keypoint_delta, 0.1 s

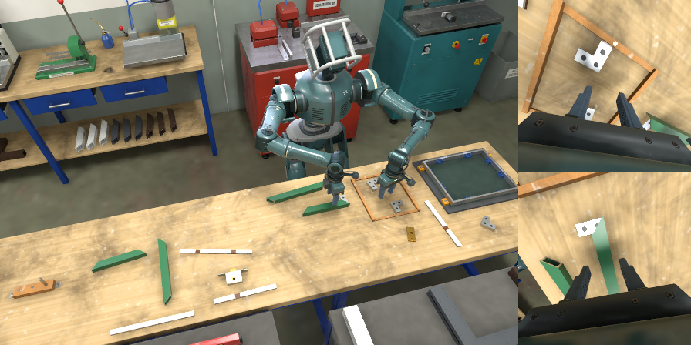R 250 1273 1023, 0 100 -1, 22 -1 -97, 53. L 485 1283 1041, -4 100 -2, -86 -5 -51, 45. Base. Camera 2250, -4 73 68, 100 5 0

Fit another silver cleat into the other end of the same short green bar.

R500500500501500500501500500 L519499499515500479484500515 B500500500
